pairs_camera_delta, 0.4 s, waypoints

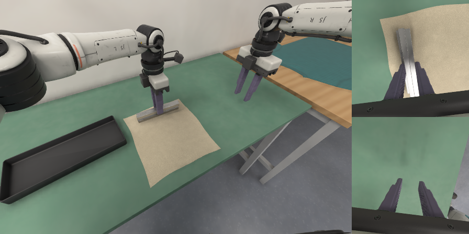R 265 -91 583, 0 67 74, 45 66 -60, 40. L -70 -35 586, 0 68 73, 46 65 -61, 23. Base. Camera 452, 0 -67 -74

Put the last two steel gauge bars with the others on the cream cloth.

R: position x=+0 y=+0 z=-1 | L: position x=-5 y=+6 z=+19 rotation rx=+0.4 ry=-0.1 rz=+0.1 grip=-23 | base forward=+0 left=+0 turn_left=+0.0
